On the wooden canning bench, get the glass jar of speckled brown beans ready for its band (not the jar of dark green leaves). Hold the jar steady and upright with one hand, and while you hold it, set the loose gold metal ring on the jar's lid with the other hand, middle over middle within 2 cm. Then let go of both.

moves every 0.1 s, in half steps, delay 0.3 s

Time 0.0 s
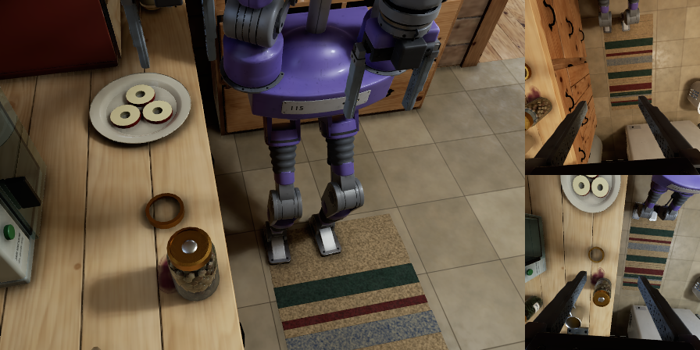C553 R471604379500600500598500520080e500568473 L543620372500600500598500520080e578573468

hold
R497508499 L493504497496502501500
R492518498496500501500 L481510493491506501500
R484536498492500498500 L462518489485510503500
R477552498488500496500 L443526482476514504500
R473562496486500497500 L433530477470516505500
R473564496486500497500 L433532477468516506500
R477566494484500498500 L433534477470518505500
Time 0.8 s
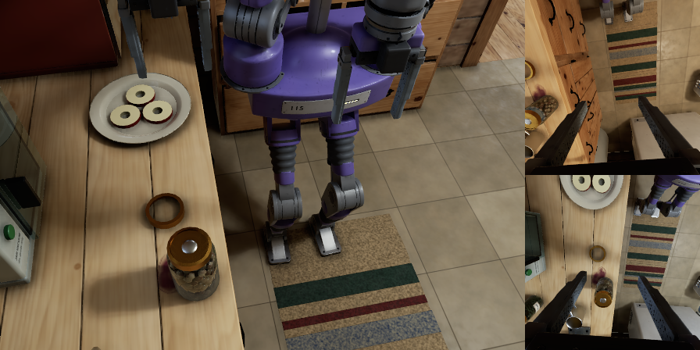C553 R469610379501600496598500520080e501568476 L537623370499600491599503514080e578573470

R477566494484500498500 L433536477470518505500
R478566493486500497500 L433536477470518505500
R480566491486500497500 L434536476468518506500
R482566490486500497500 L434536476468518506500
R483566492484500498500 L435538478470516505500
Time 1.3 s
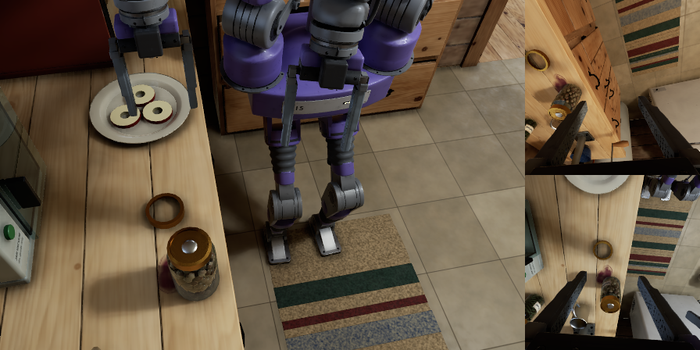C553 R462628377504598482598500520080e505569482 L519633364491593464600508496080e579571475

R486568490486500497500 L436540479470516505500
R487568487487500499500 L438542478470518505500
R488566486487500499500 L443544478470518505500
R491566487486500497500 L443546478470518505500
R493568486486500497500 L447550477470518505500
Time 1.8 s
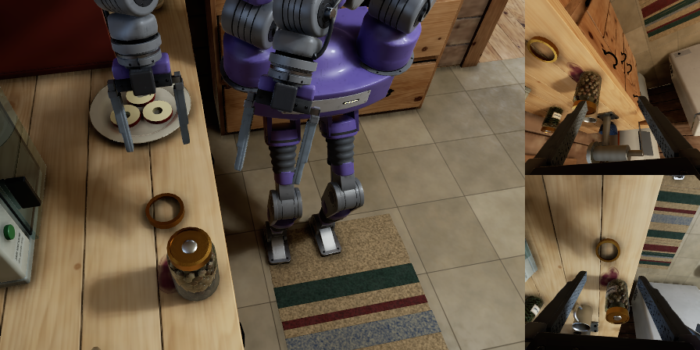C553 R458645375506595470598500520080e507569482 L503642358480580443597509479080e577571474

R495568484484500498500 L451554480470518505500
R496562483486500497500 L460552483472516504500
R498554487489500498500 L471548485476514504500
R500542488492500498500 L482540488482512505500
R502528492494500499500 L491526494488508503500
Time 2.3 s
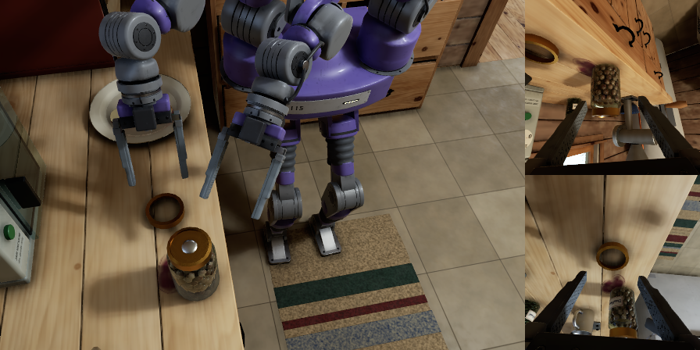C553 R456664371509590457598500520080e504569477 L488656352466560427592505461080e570575467

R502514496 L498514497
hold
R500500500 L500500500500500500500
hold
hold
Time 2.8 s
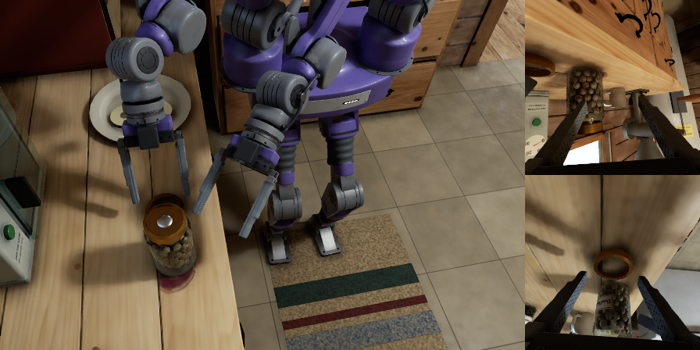C553 R456674368510587451598500520080e500569470 L483665349458547423588500452080e564579460

L498500501500504500500
L496502501500510500500
L491504501500516500500
L487504502500524500500
L484502501500530500500
L484502501500532500500
L483502504500532500500
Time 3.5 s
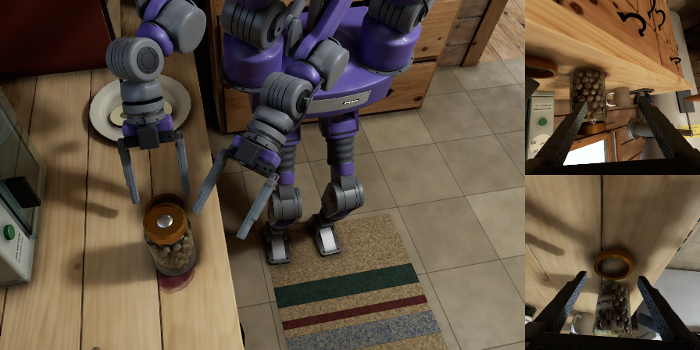C553 R456674368510587451598500520080e500569470 L482665349452547426584500446080e565579459

L482502505500532500500
L483502504500530500500
L487502502500526500500
L489502502500520500500
L492502503500514500500
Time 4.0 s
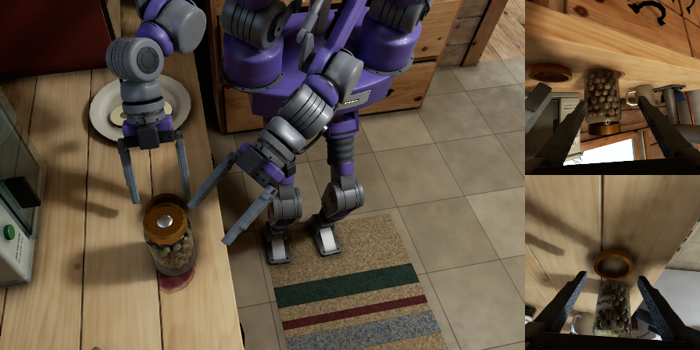C553 R456674368510587451598500520080e500569470 L478666350433547442566500425080e566581455

L497500502498508501500
hold
hold
hold
R502504499 L491504497
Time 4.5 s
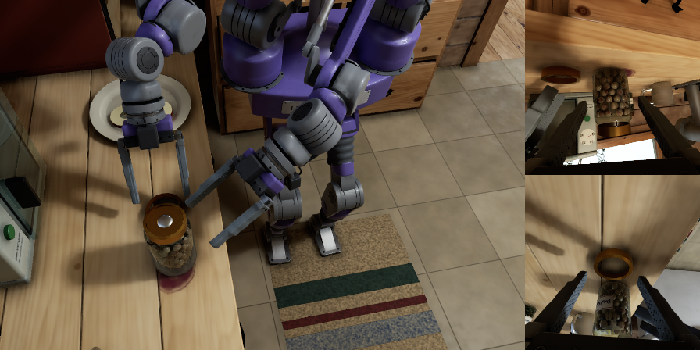C553 R456674368510587451598500520080e500569470 L475666350425547454552500415080e566583452

R501510497 L479508490
R501516494 L467512483
R502520492 L461514477502500499500
R502522492 L458514475
R503522493 L459514477
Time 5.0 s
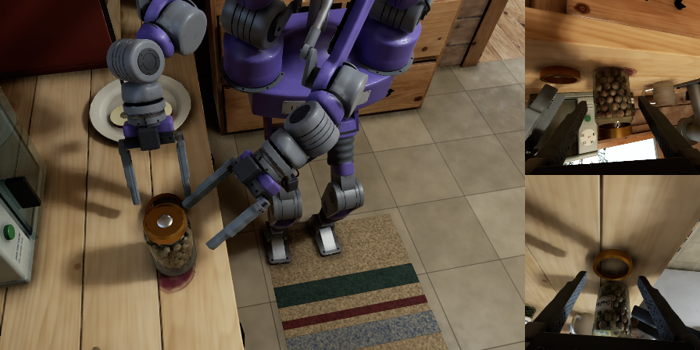C553 R456675368510587451598500520080e500569470 L473667349424546454552500415080e565584451

R501518494 L466512481
R499514496 L475510483
R501510497 L483506489
R501506497 L490504495
L494502499
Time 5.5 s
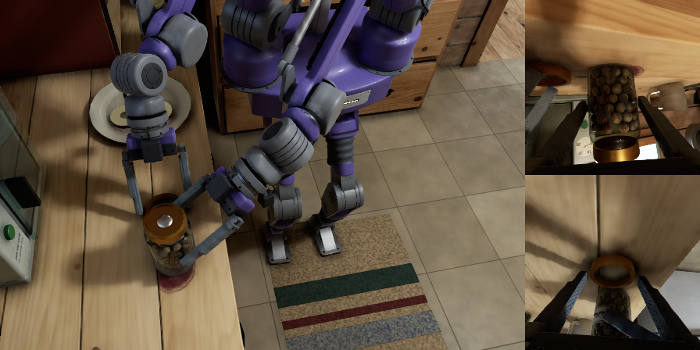C553 R457680366510587451598500520080e497569465 L463671343425547454552500415080e559590445

L497500499
hold
R500500500500500500471 L500500500500500500484
hold
hold
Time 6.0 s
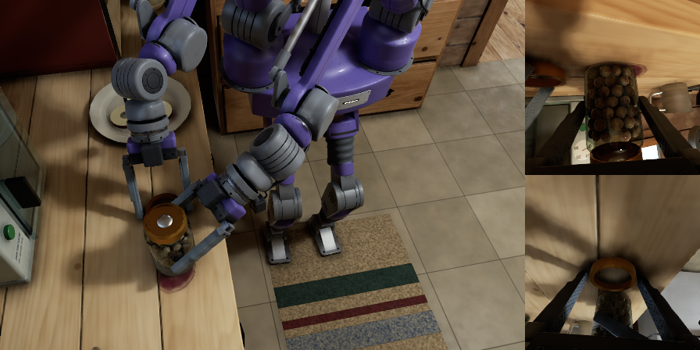C553 R457682366510587451598500520080e496570464 L460672342425547454552500415080e557592443

hold
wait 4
R492486505
R482470512500502500500
R469448518500508500500
R461430521498516501500
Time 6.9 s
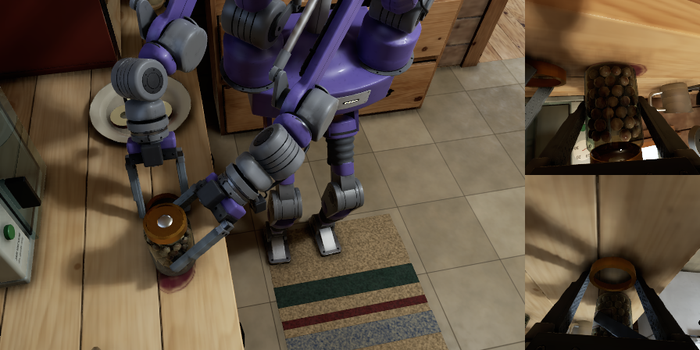C553 R457682366510587451598500520070e496570464 L460672342425547454552500415074e557592443

R463416517498520501500
R472412509500522500500
R489412490500524500500
R505416471498524501500
R523430451498524501500
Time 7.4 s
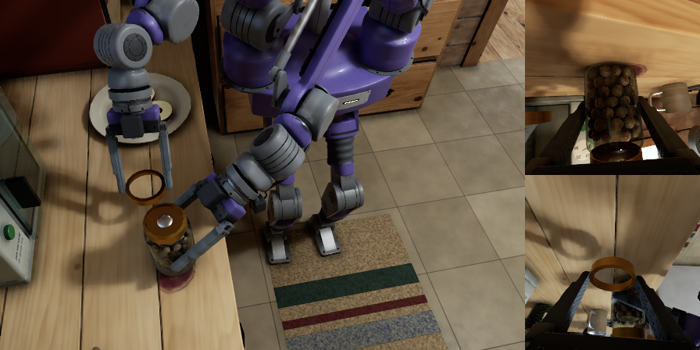C553 R449666370505587450599500510070e503569474 L460672342425547454552500415074e557592443

R538448437499524498500
R547470429499524498500
R549486425498524501500
R545498430498522501500
R537506440499518498500
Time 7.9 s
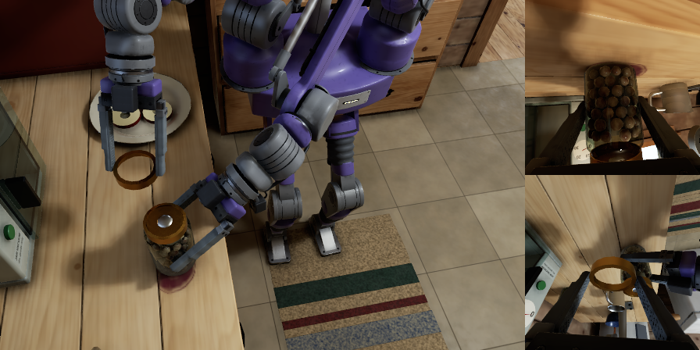C553 R450647363495587451599500490070e505569480 L460672342425547454552500415074e557592443

R523510459499512498500
R512510475500508500500
R505506490
hold
hold
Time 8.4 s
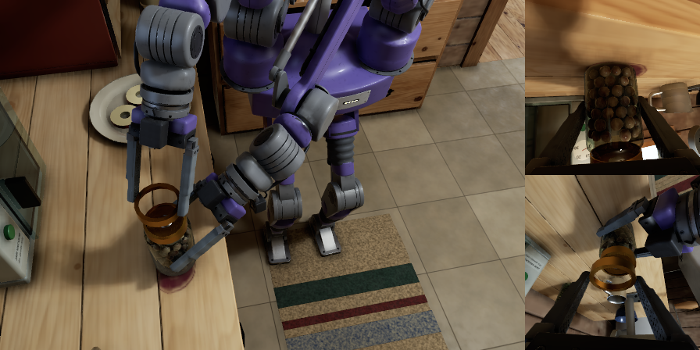C553 R462645345485587452595500470070e500569472 L460672342425547454552500415074e557592443

hold
hold
R500508500
R500514500
R500518500
R500518500
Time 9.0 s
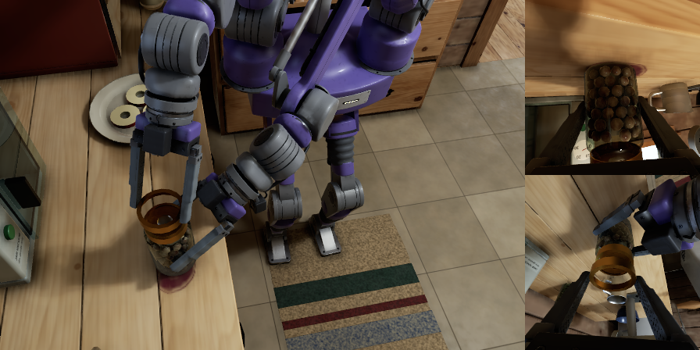C553 R463646343484587453595500468070e499569470 L460672342425547454552500415074e557592443

R500514500
R500508500
R500504500
hold
hold
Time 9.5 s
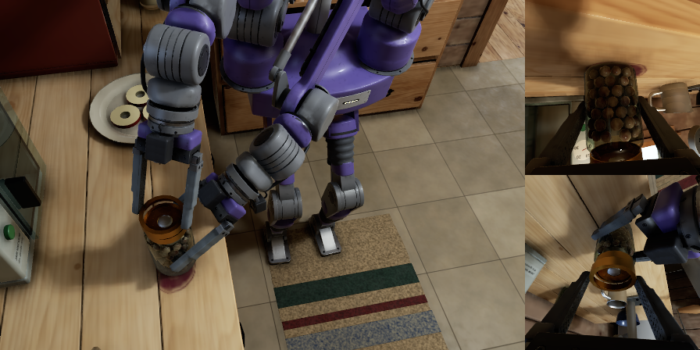C553 R463650343484587453595500468070e499569469 L460672342425547454552500415074e557592443

R500500500
hold
hold
hold
R500500500500500500510
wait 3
R501498502
R501492504
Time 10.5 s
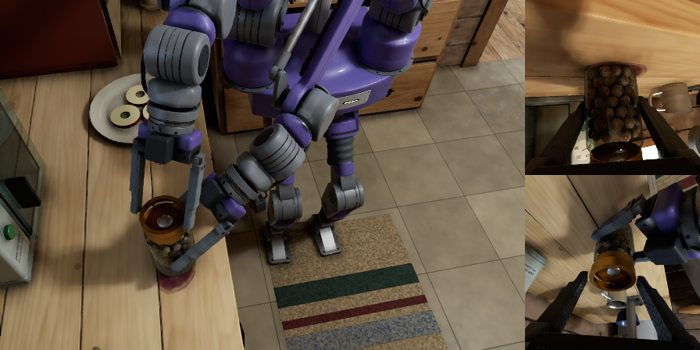C553 R463650343484587453595500468080e499569469 L460672342425547454552500415074e557592443

R503480512 L500500500500500500510
R508462523
R510448537
R509442551
R507446565 L504498502
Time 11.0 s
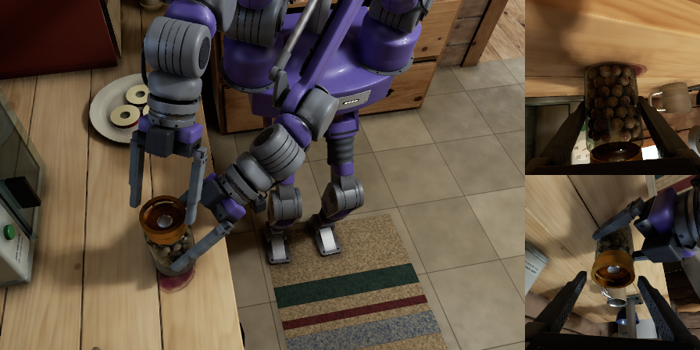C553 R464647345484587453595500468080e499569471 L460672342425547454552500415075e557592443

R503456574 L514496507
R500468577 L528492517
R496478572 L547486529
R493486559 L562480536
R495492539 L567474537
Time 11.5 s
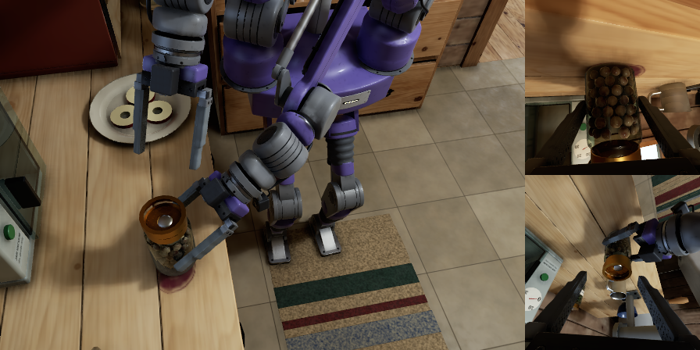C553 R465633361484587453595500468080e504569488 L462671343425547454552500415080e558591444

R497496521 L568470535
R498500508 L567464533
L566460531
L563458528
L553462523
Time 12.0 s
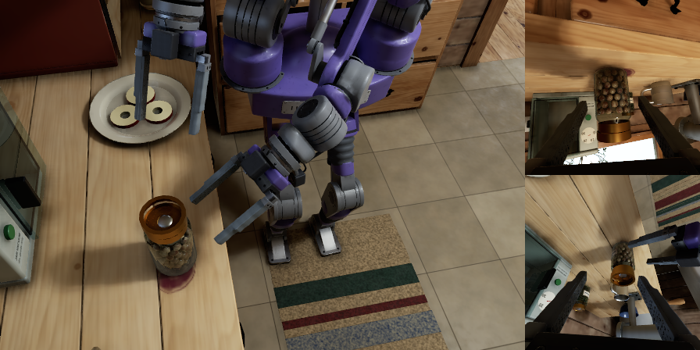C553 R464630373484587453595500468080e510572500 L479664352425547454552500415080e567582453

L536472515
L520482509
L509492503
hold
hold
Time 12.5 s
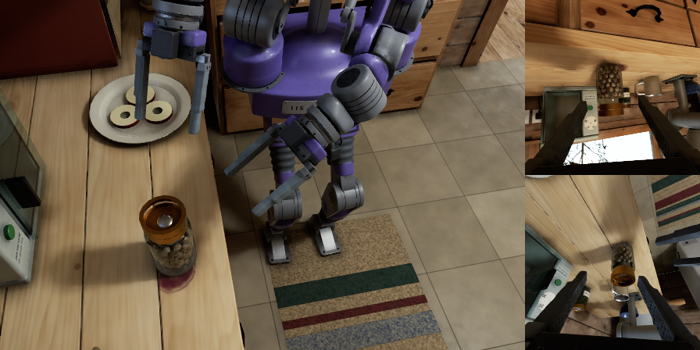C553 R464631373484587453595500468080e510572500 L493655359425547454552500415080e577574466

hold
hold
hold
hold
hold
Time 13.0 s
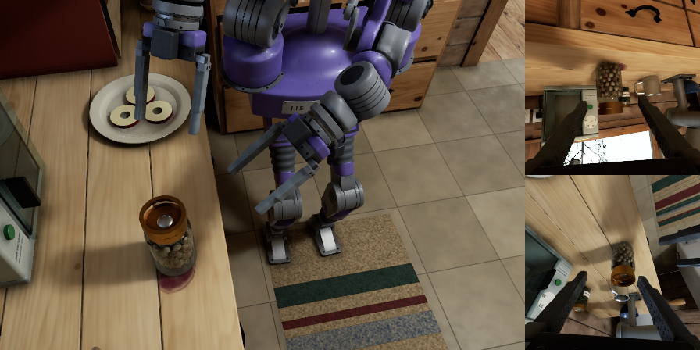C553 R464631373484587453595500468080e510572500 L493654359425547454552500415080e577574467

hold
hold
hold
hold
hold
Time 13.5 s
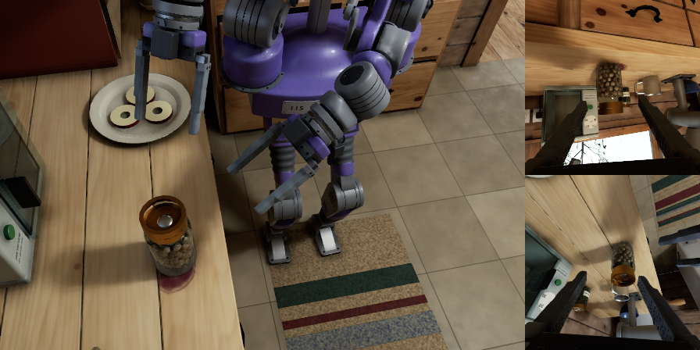C553 R464631373484587453595500468080e510572500 L493654359425547454552500415080e577574467

done
